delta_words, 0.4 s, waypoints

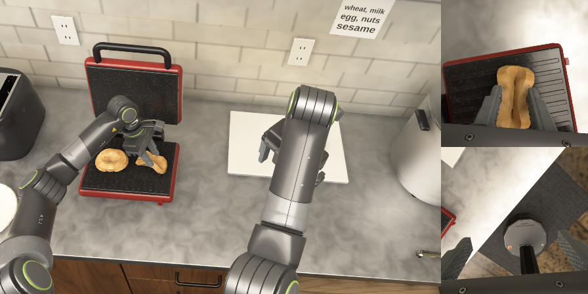R 183 671 411, 0 100 0, 67 0 -74, 110. L -137 1020 672, 33 94 -10, -30 0 -95, 33. Camera 1137, 6 81 58, 100 -8 0

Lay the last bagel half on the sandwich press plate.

R right 1 near 1 tipaway 0 L left 11 down 20 away 9 tipaway 0 close 1
